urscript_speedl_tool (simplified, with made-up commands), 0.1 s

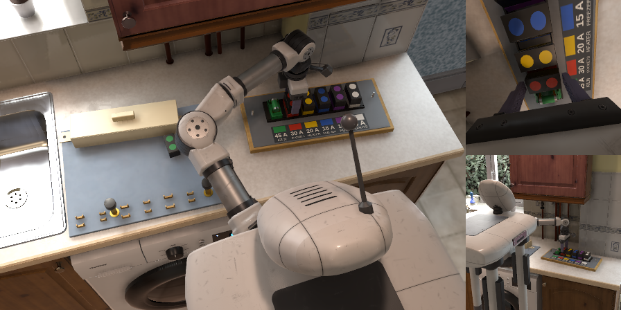R 159 1178 888, 1 100 0, 17 0 -99, 71. Base. Camera 1252, -1 86 51, 100 1 0

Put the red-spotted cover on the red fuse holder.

speedl(in_tool([-0.001, -0.001, -0.033, 0.00, 0.00, 0.00]), a=5)
rq_move(77)
set_base([0.000, 0.000, 0.00])
